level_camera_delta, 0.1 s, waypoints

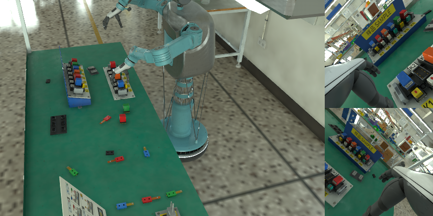R -321 917 2215, 0 100 0, -95 0 -30, 96, tips 15 -11 123, 21 104 124, 4 105 125. L -231 1088 1756, 0 100 0, 95 0 32, 77, tips 15 0 124, 21 -92 126, 4 -93 125. Base. Camera 1993, 2 59 81, 100 -3 0

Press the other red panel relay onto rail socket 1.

R500500500500499499500t499499500m500501500 L504502470499497500501t500500500i500501500m500501500 B500500500
